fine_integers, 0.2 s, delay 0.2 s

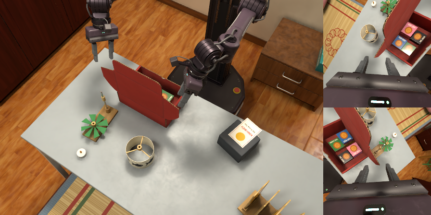R 591 -204 256, 40 19 -90, 83 -49 27, 50. L 588 147 256, 40 -18 -90, -82 -51 -27, 50. Base. Camera 1103 429 1205, -41 -29 -87, -55 83 -2
59079,-20412,25598,25814,15550,6976,5042,58771,14650,25584,-25932,15272,-6891,5041,0,0,0

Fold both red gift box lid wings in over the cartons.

59224,-20385,25138,25816,15545,6978,5042,58941,14510,25137,-25936,15275,-6894,5041,2,-12,-1
